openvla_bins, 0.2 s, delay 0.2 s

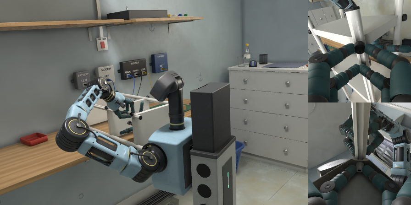R -96 75 1401, -26 -52 -81, -53 78 -34, 112, tips 18 -92 115, 19 92 115, -19 12 131, -19 -13 132. L -121 45 1372, 53 52 67, -60 79 -13, 10, tips 19 13 129, 19 -13 131, -19 -5 127, -19 5 127. Base. Camera 1346, -8 -97 -23

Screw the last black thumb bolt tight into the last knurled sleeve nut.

128 128 128 128 128 128 255 128 128 128 128 128 128 128 128 128 128 128 128 128 128 128 129 129 129 0 128 128 128 128 128 128 128 128 128 128 128 128 128 128 128
